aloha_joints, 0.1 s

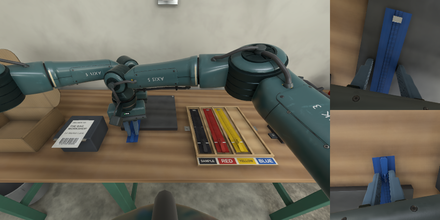R joints 104 -8 -104 72 -72 80 -113, 428 119 837, -1 -1 -100, -19 98 -1, 16. L joints 100 26 -103 79 -80 83 55, 534 126 830, 0 1 -100, 5 -100 -1, 47. Torso joints 253. Base. Head 0 39. Camera 115 0 1192, 78 0 -63, 0 -100 0
[1.738, 0.453, -1.799, 1.387, -1.402, 1.450, 0.953, 0.43, 1.808, -0.148, -1.818, 1.262, -1.250, 1.392, -1.980, 0.15, 0.253, 0.000, 0.000, 0.000, -0.001, 0.681]

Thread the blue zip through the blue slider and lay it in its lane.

[1.746, 0.447, -1.794, 1.378, -1.394, 1.464, 0.945, 0.49, 1.820, -0.145, -1.809, 1.262, -1.242, 1.403, -1.982, 0.10, 0.253, 0.000, 0.000, 0.000, 0.001, 0.679]
